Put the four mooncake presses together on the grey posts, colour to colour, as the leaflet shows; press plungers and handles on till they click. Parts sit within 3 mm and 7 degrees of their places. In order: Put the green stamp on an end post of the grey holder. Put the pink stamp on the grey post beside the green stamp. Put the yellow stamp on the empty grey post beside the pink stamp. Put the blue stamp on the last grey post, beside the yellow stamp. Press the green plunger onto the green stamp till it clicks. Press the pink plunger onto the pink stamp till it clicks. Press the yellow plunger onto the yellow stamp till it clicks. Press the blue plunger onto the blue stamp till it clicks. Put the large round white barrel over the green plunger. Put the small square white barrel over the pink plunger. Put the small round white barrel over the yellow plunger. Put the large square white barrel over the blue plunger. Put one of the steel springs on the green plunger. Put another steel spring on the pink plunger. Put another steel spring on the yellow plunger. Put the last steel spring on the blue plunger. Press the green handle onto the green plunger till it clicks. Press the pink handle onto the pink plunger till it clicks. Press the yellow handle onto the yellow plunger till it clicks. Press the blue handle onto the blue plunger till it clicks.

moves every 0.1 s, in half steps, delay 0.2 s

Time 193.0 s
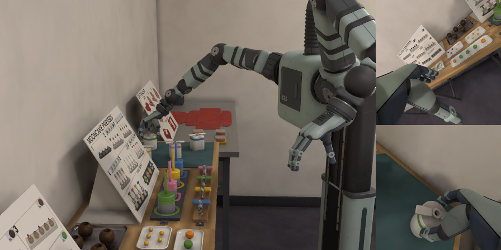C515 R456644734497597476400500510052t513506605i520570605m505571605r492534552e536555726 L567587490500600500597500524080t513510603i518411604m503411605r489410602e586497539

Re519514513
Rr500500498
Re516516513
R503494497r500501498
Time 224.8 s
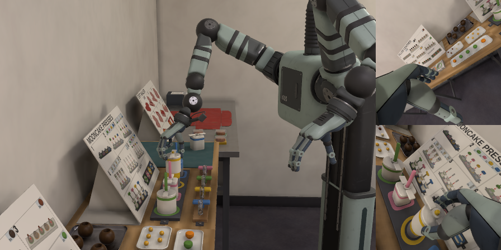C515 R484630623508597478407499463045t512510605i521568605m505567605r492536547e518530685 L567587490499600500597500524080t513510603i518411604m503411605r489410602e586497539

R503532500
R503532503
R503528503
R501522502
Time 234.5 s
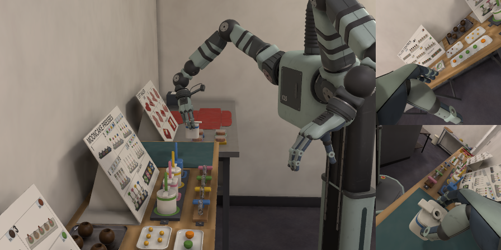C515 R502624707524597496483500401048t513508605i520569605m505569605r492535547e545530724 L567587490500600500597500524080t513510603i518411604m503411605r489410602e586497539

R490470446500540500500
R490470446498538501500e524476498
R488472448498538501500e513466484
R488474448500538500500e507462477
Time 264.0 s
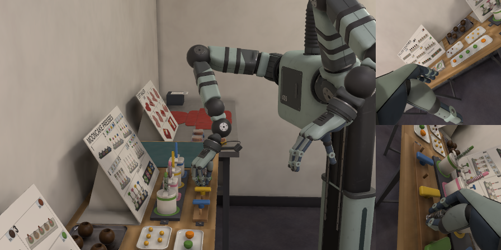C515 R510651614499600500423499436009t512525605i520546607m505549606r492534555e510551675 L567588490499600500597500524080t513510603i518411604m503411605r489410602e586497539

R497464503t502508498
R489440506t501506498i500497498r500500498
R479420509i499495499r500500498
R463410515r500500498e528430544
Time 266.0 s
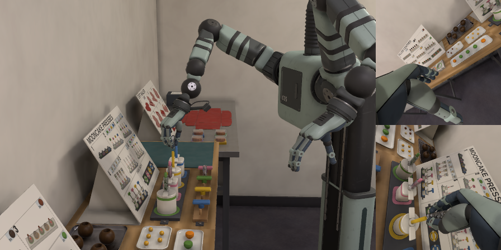C515 R485618623500600500423499436008t512527605i520547605m505549605r492536548e521529694 L567587490499600500597500524080t513510603i518411604m503411605r489410602e586497539

hold
Rt502509497m500497499r500501499
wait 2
R503504500
R502508499
R503512500
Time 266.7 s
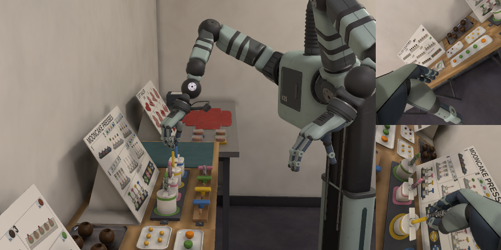C515 R485618623500600499423499436008t513528604i520548605m505549605r492537547e521529693 L567587490499600500597500524080t513510603i518411604m503411605r489410602e586497539

R503514500
R503516500
R501518502t500508498
R503526503t500506498
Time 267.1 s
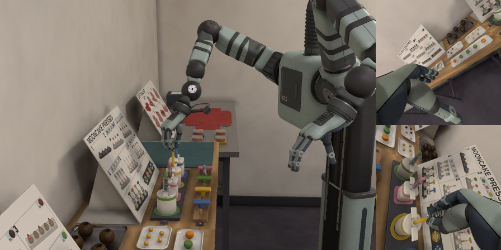C515 R485621622499600499423499436008t513528604i520548605m505549605r492537547e520531692 L567587490499600500597500524080t513510603i518411604m503411605r489410602e586497539

R501536504t499507498i499494498
R500540503
R501538502e485532494
R503532500
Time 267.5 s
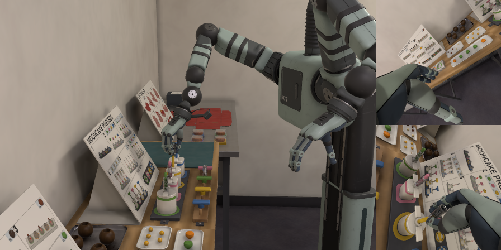C515 R485627622500600500423499436008t513527604i520547605m505549605r492537547e518535691 L567587490499600500597500524080t513510603i518411604m503411605r489410602e586497539

R503526500
R503518503t501508498i499497499m500496498
R501510502
R501504502
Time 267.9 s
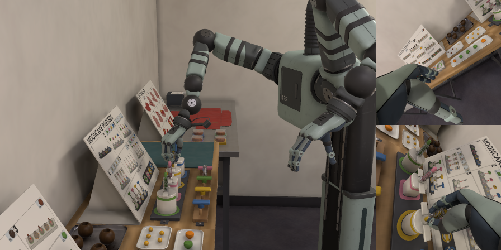C515 R485633622500600500423500436008t512527604i520546605m505549605r492537547e516539691 L567587490499600500597500524080t513510603i518411604m503411605r489410602e586497539

hold
hold
Rt501506498i499497499
Rt500502500i500499500m500499500
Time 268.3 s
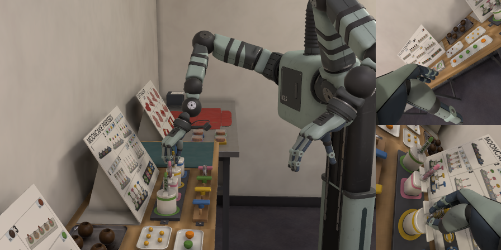C515 R485634622499600500423499436008t512527604i520546605m505549605r492537547e516540691 L567587490499600500597500524080t513510603i518411604m503411605r489410602e586497539

Rt500499500i500501500m500501500
hold
Rt500499500i500501500m500501500
Ri500501500m500501500
Rt500497500i500503500m500503500
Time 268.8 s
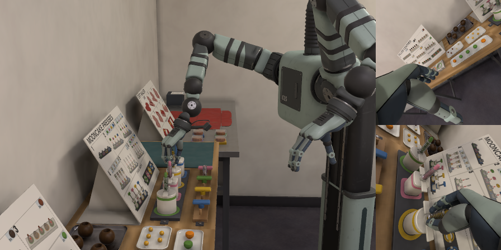C515 R485634622500600500423499436011t512525605i520548605m505551606r492537547e516540691 L567587490499600500597500524080t513510603i518411604m503411605r489410602e586497539

Rt500494500i500509500m500507500r500499502
Rt501492500i500512500m500509500r500498505
Rt501495500r500498505
Rr500499505
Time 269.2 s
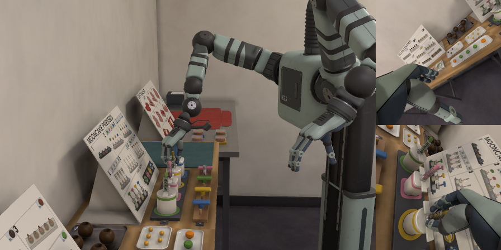C515 R485634622500600500423499436020t512521605i520553605m505556606r492536548e516540691 L567587490499600500597500524080t513510603i518411604m503411605r489410602e586497539

Rr500499504
R501496502
R501480502
R501462502t500501500i499499500m500499500r500500501
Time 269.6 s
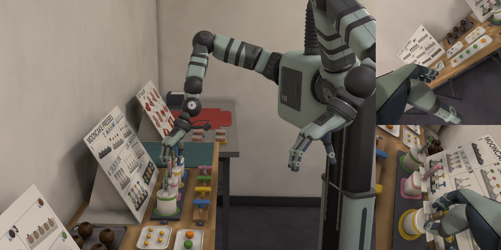C515 R485634622500600500423499436030t513518605i520561605m505561606r492534554e516539691 L567587490499600500597500524080t513510603i518411604m503411605r489410602e586497539

R503442503500502500500
R505430503500504500500i500499500
R509434505500510500500
R512448508500516500500
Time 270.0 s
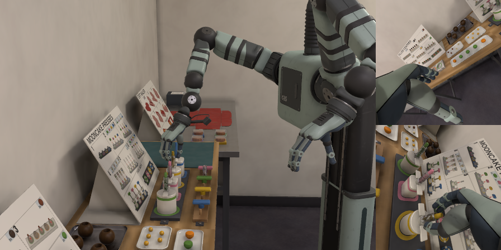C515 R485625622500600499423499437029t513518605i520560605m505560606r492534555e519532692 L567587490500600500597500524080t513510603i518411604m503411605r489410602e586497539

R519464513500524500500
R524480514500530500500e507478484
R528494516500536500500e501482473
R528504518500538500500e498482460
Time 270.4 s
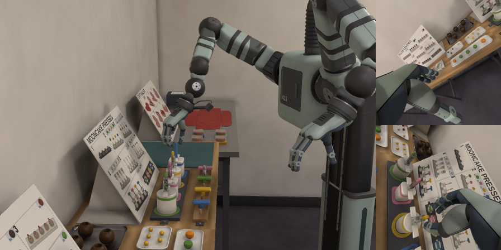C515 R488616624499600499415499447028t513519605i520560605m505560606r492534555e522525691 L567587490499600500597500524080t513510603i518411604m503411605r489410602e586497539

R529512520501540502500e494484448
R532520520500540500500
R532526517500540500500
R531530519500540500500
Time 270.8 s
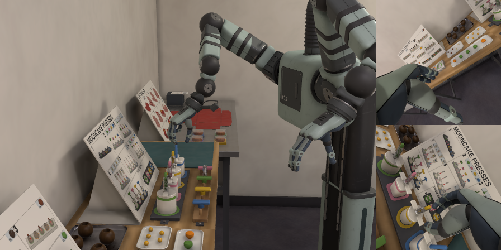C515 R493617627499600499404499472028t513519605i520560605m505560606r492534555e522522682 L567587490499600500597500524080t513510603i518411604m503411605r489410602e586497539

R529530520500540500500
R529530520500540500500
R531530519500540500500
R532530520500540500500
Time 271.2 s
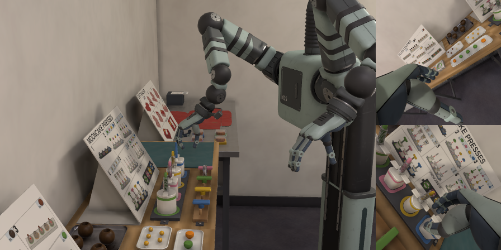C515 R499623631499600499400499500028t513519605i520560605m505560606r492534555e520523666 L567588490500600500597500524080t513510603i518411604m503411605r489410602e586497539

R531530519500540500500
R531530519500540500500e509516428
R529530520500538500500e511516434
R528530518500536500500e504524451
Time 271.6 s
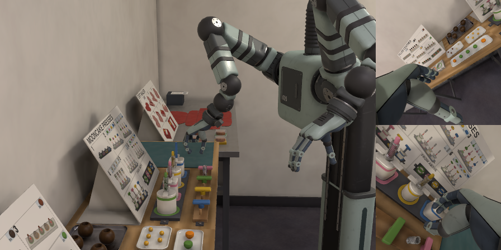C515 R506631635499600499405499532028t513519605i520560605m505560606r492534555e521527651 L567588490500600500597500524080t513510603i518411604m503411605r489410602e586497539

R524528517500532500500e498528466
R520524515500526500500e502520467
R514516511500518500500e507508471
R511512507500512500500e509504477
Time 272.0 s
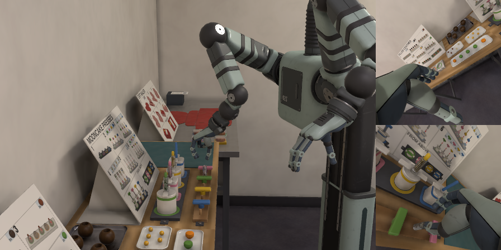C515 R511637638499600499415500552028t513519605i520560605m505560606r492534555e521531642 L567587490499600500597500524080t513510603i518411604m503411605r489410602e586497539

R507506505500508500500e505502488
hold
hold
hold
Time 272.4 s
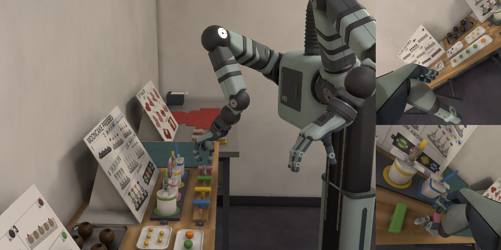C515 R512638639499600499418500558028t513519605i520560605m505560606r492534555e523532639 L567588490499600500597500524080t513510603i518411604m503411605r489410602e586497539

hold
hold
R503516503
R503534503
R503548503500498500500
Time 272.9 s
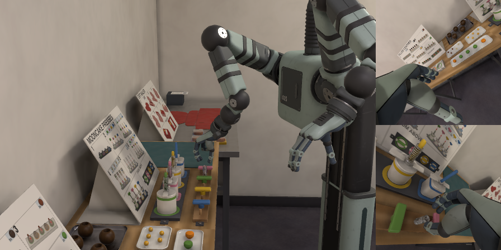C515 R512638639499600499418500558028t513519605i520560605m505560606r492534555e522533639 L567588490499600500597500524080t513510603i518411604m503411605r489410602e586497539

R501552504
R503544503
R503530503
R503514503
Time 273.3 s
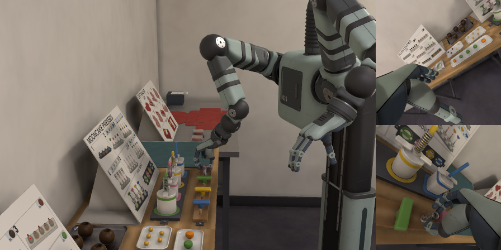C515 R512649639499600500418500557028t513519605i520560605m505560606r492534555e520542635 L567588490499600500597500524080t513510603i518411604m503411605r489410602e586497539

hold
R501500502
Rt500502500i500498500m500498500
Rt500505500i500495500m500494500
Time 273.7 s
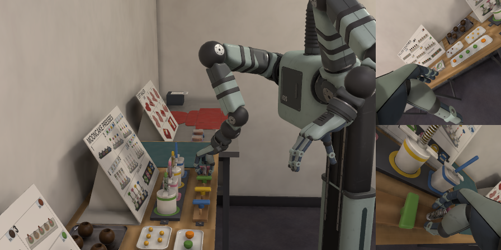C515 R513651639499600500418500557028t513519605i520559605m505560606r492534555e520544635 L567587490499600500597500524080t513510603i518411604m503411605r489410602e586497539

Rt500505500
Rt500505500i500495500m501494500
Rt500504500i500495500m501494500
Rt500504500i500495500m500494500
Rt500505500i500495500m500494500
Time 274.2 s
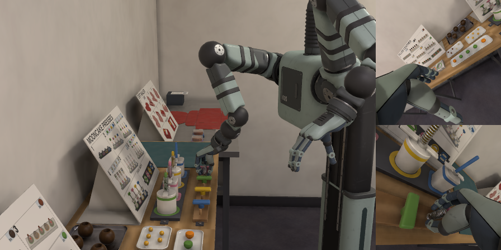C515 R513651639499600500418500557016t513524605i520554605m505553606r492534555e520544635 L567588490499600500597500524080t513510603i518411604m503411605r489410602e586497539

Rt500505500i500495500m500494500
Rt499500500m500499499
Rt500506498i499498499m499497498
Rt501511496i499497498m499495497r500500498
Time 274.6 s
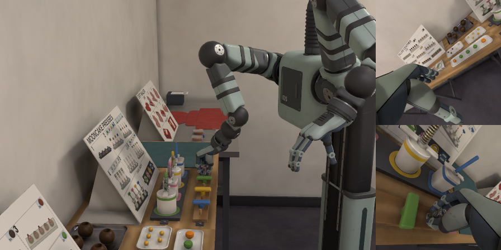C515 R513651639499600500418500557009t513526605i521549606m506548607r492534555e520544635 L567588490499600500597500524080t513510603i518411604m503411605r489410602e586497539

Rt501510497i499498499m500496498
R500496503t500507498r500500497
R500482503t500506498
R498462504r500500498
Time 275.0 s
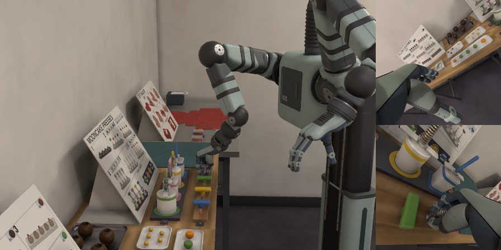C515 R513651639499600500418500557008t513528604i520549606m505548606r492534554e520544635 L567588490499600500597500524080t513510603i518411604m503411605r489410602e586497539

R489440506r500500498
R478422511
R463412515
R451408519r500501498e514416584
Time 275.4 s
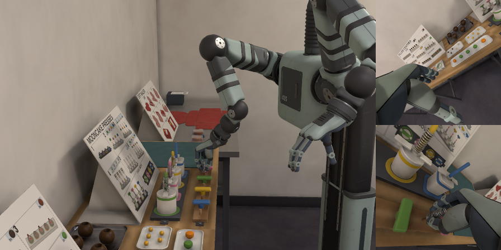C515 R510640640499600499418499557008t513527604i520549606m506548606r492534551e522533640 L567588490499600500597500524080t513510603i518411604m503411605r489410602e586497539

R445408522t500507498
R444414523
R447428520r500501499
R450446518
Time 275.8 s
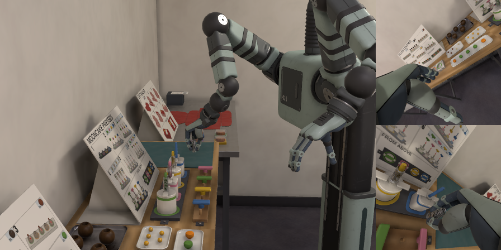C515 R500623643499600499418500557008t513527604i520549606m506548606r492535549e526516657 L567587490499600500597500524080t513510603i518411604m503411605r489410602e586497539

R454474517t501508498i499496498
R461498516
R473516512
R485522507
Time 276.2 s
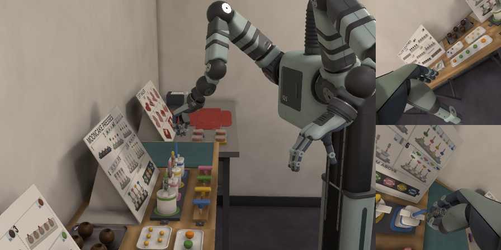C515 R490614646499600500418500557008t513527604i520549605m506548606r492536548e527513665 L567588490499600500597501524080t513510603i518411604m503411605r489410602e586497539

R495516504t500506498i499497499
hold
hold
hold
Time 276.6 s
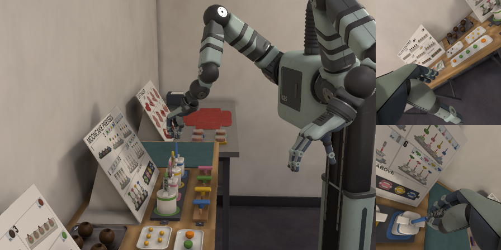C515 R487618647499600500418500557008t513527604i520549605m506548606r492536548e525516664 L567588490500600500597500524080t513510603i518411604m503411605r489410602e586497539

R501504504
R499510506497500500500
R499514506
R501514504
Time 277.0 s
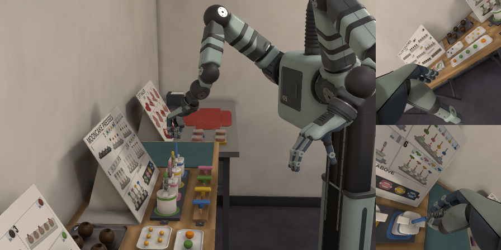C515 R487618648499600499418500557009t513527604i520549605m506548605r492536548e525516664 L567587490499600500597501524080t513510603i518411604m503411605r489410602e586497539

R501514502
R501518502
R501526502
R501534502
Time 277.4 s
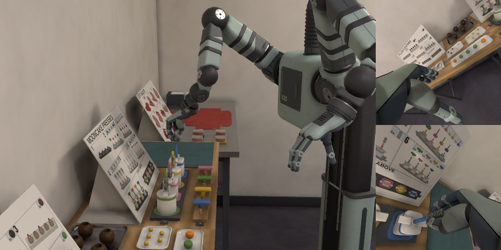C515 R486622648499600498418500557009t513527604i520549605m506548605r492536548e523519664 L567587490499600500597500524080t513510603i518411604m503411605r489410602e586497539

R501538502
R503538503
R503532503
R503526503
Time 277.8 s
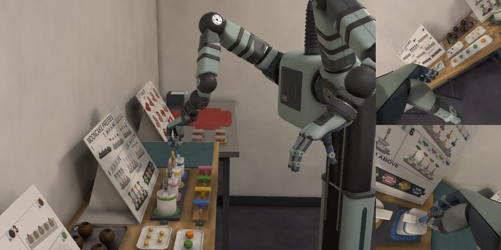C515 R486629648499600499418500557009t513527604i520549605m506548605r492536548e520524661 L567588490499600500597500524080t513510603i518411604m503411605r489410602e586497539

R501518502
R501512502
hold
hold
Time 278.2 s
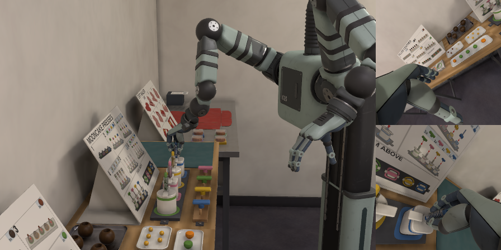C515 R486634648499600499418500557009t513527604i520549605m506548605r492536548e518528660 L567588490499600500597500524080t513510603i518411604m503411605r489410602e586497539

hold
Rt500503500i500499500m500498500
Rt500501500i500499500m500499500
Rt500499500i500501500m500501500
hold
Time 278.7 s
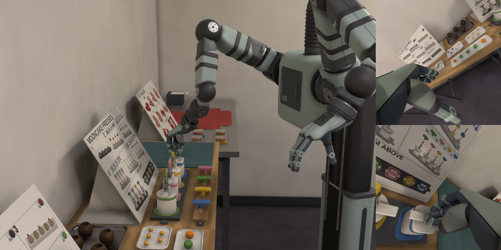C515 R486634648499600499418500557010t513526605i520549605m506548606r492536548e518528659 L567588490499600500597500524080t513510603i518411604m503411605r489410602e586497539

Rt500499500i500502500m500501500
Rm500502500
Rt500495500i500505500m500505500
Rt500492500i500508500m500511500r500499503
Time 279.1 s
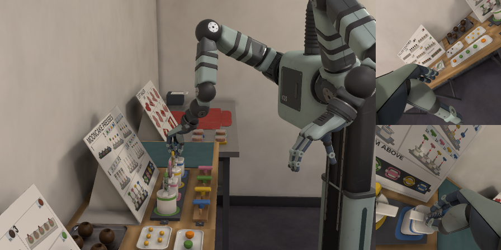C515 R486634648499600499418500557012t513525605i520551605m506549606r492536548e518528659 L567588490499600500597500524080t513510603i518411604m503411605r489410602e586497539

Rt500492500i500509500m500511500r500499504
Rt500496500m500507499r500499505
Rr500499504
hold
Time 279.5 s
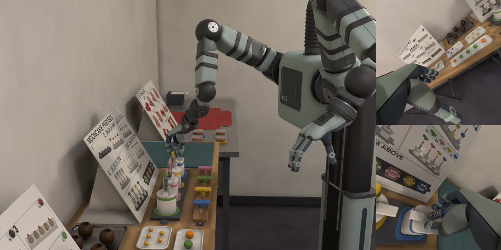C515 R486634648499600499418500557031t513517605i520560605m506561606r492534552e518528659 L567588490499600500597500524080t513510603i518411604m503411605r489410602e586497539

Rr500500502
hold
R503490503
R503472503
R503450500500502500500t500499500i500501500m500501500
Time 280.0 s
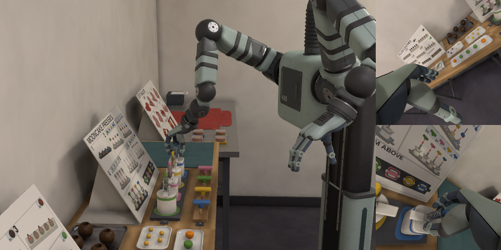C515 R486634648499600499418500557032t513517605i520561605m506561605r492534555e518527660 L567588490499600500597500524080t513510603i518411604m503411605r489410602e586497539

R504432499500504500500e526454523
R509428498500508500500i500501500
R513440494500514500500
R520458486500522500500
